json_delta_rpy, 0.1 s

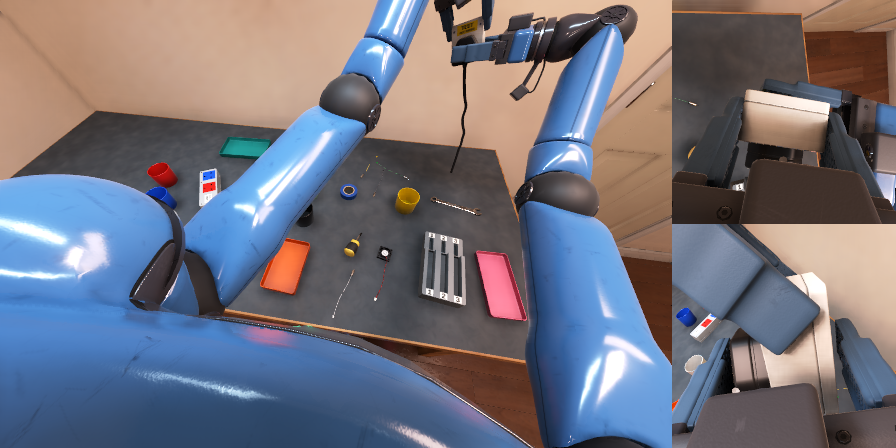R 761 -11 419, 13 95 -28, 97 -18 -15, 77. L 774 -4 458, 45 -42 -79, -10 -90 42, 59. Base. Camera 95 26 635, 50 20 -84, 38 -93 0

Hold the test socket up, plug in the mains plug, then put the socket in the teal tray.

{"right": {"position": {"x": -0.1, "y": -1.1, "z": 0.6}, "rotation": {"roll": 0.0, "pitch": 0.1, "yaw": 0.1}}, "left": {"grip": 0.46}}
